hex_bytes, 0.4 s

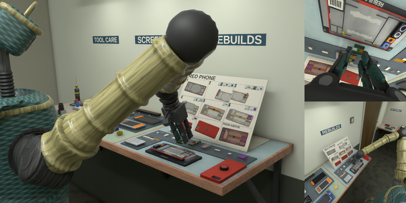R 106 430 1235, 30 91 28, -68 -1 73, 29. Camera 494, -1 23 97, 100 4 0

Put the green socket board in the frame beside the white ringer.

A115227338038027F7C5D
